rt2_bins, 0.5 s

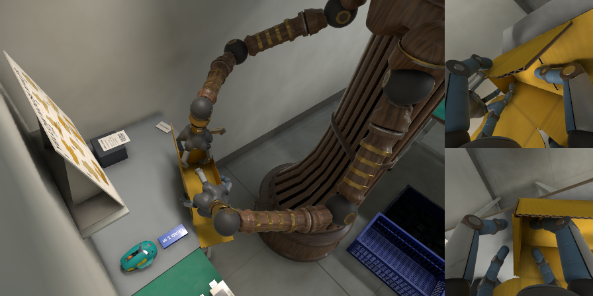R 706 61 848, 12 -6 -99, 58 81 2, 78, tips 0 -45 179, 44 -1 179, 0 53 177, -45 0 179. L 678 232 862, 16 -83 -54, -26 49 -83, 96, tips 0 55 179, 81 -1 179, 0 -60 179, -76 6 181. Base. Camera 752 856 1808, -14 -65 -75, -99 14 6

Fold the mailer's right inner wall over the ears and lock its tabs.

0 131 130 112 114 146 133 163 128 128 128 126 129 127 128 121 127 128 128 128 128 128 128 128 128 128 109 128 138 126 122 131 128 128 128 128 128 128 128 128 128 128
